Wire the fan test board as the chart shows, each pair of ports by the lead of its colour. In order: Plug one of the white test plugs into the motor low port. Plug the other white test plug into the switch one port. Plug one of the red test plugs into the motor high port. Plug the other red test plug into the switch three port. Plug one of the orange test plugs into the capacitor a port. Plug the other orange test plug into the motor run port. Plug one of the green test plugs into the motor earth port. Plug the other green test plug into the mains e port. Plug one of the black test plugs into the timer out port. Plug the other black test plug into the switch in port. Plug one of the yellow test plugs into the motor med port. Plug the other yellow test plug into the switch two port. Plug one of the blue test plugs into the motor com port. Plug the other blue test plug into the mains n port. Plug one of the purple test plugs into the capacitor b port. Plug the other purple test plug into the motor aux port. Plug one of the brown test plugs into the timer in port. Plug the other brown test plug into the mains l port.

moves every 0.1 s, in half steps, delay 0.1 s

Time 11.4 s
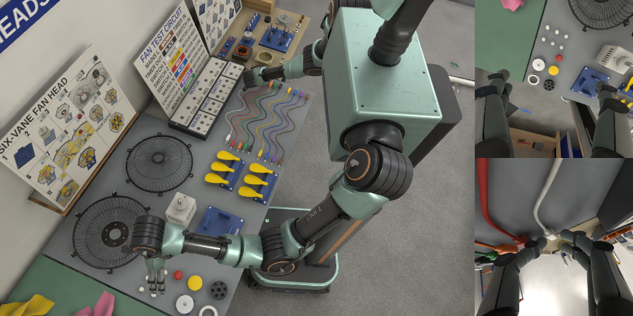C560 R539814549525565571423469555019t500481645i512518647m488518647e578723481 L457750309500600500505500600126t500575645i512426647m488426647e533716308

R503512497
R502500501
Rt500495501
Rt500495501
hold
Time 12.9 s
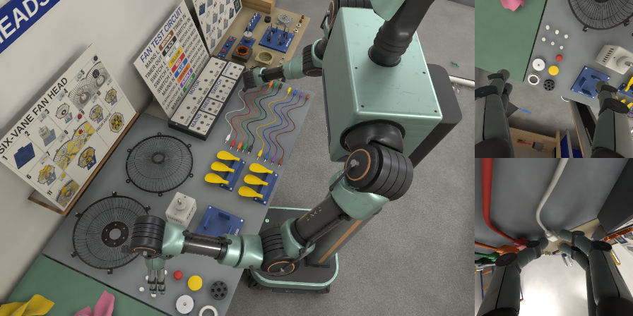C560 R539815548525566571423469555014t500484645i512515647m488515647e578723481 L457750309500600500505500600126t500575645i512426647m488426647e533716308

Rt500505500i500495500m500495500
Rt500499500i500499500m500495500
Rt500499500m500495500
Ri500500499m500495500
Rt500510496i500492497m500494497
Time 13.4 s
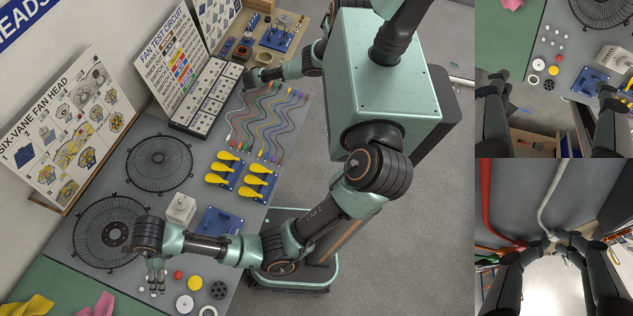C560 R538815548525565571423469555006t500487646i512512647m488508647e577723481 L457750309500600500505500600126t500575645i512426647m488426647e533716308

Rt500522489i500482492m500486492
Rt500528484i500476489m500482489
Rt500519490i500480491m500491495
Rt500511495i500483493m500498499
Rt500509496m500499500
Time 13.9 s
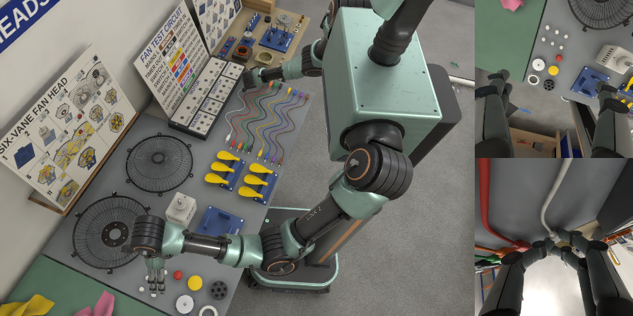C560 R538815548525566571423469555000t500492643i512513647m488498642e577723481 L457750309500600500505500600126t500575645i512426647m488426647e533716308

R502496500
R500484500
R498468499
R483448496496506507500
R465434492490514519500
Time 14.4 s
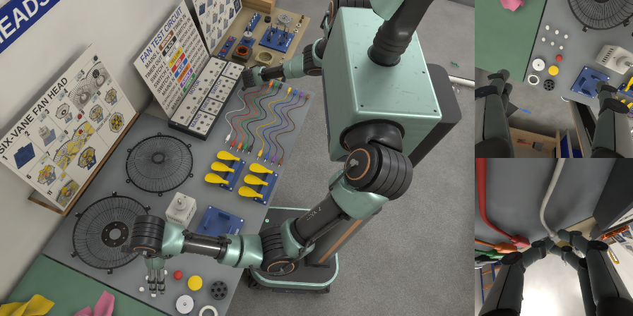C560 R538812548525565571423468555000t500492644i512513647m488499643e580723482 L457750309500600500505500600126t500575645i512426647m488426647e533716308

R448430488482526535500t500513493i500480491m500495497
R439438486474538552500t500517491i500477489m500493496
R428448485468544561500t500520489i500475488m500491495
R422454482464548564500t500522487i500472486m500489494
R419462481464548564500t500525484i500470483m500487492
